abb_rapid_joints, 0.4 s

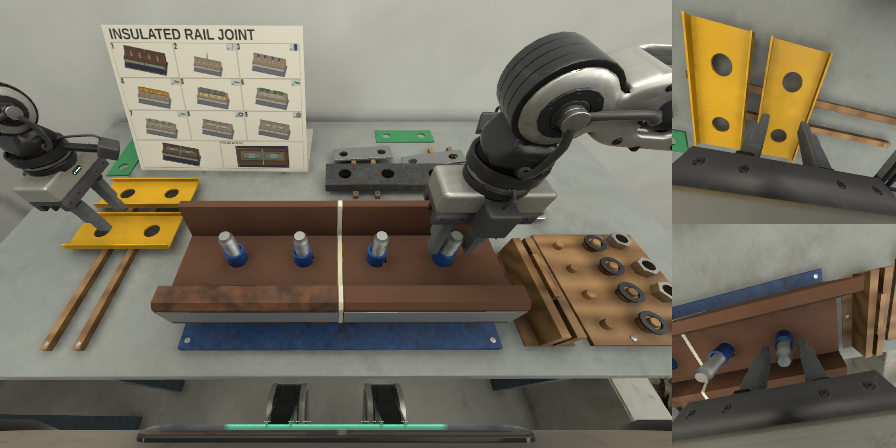R joints 95 52 -91 134 -86 90 82, 309 -161 139, 0 0 -100, 0 -100 0, 37. L joints 110 72 -124 95 -86 74 -69, 421 424 68, 0 1 -100, -100 0 0, 40. Torso joints 375. Base. Head 0 53. Camera 114 0 440, 61 0 -80, 0 -100 0
T_ROB_R: MoveAbsJ [94.9,51.8,-91.0,133.6,-85.7,90.0,81.7], vmax, fine, tool0;
T_ROB_R: g_MoveTo 37.3;
T_ROB_L: MoveAbsJ [109.7,72.5,-124.3,95.3,-85.9,74.2,-69.2], vmax, fine, tool0;
T_ROB_L: g_MoveTo 40.3;
Set_torso [375.2];
Set_base [0.0,0.0,0.0];
Set_head [0.0,52.8];

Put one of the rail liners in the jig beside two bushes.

T_ROB_R: MoveAbsJ [96.3,51.8,-89.6,133.7,-83.8,91.1,81.9], vmax, fine, tool0;
T_ROB_R: g_MoveTo 22.3;
T_ROB_L: MoveAbsJ [109.2,72.3,-124.3,95.2,-86.0,73.6,-69.2], vmax, fine, tool0;
Set_base [-0.2,0.0,0.0];
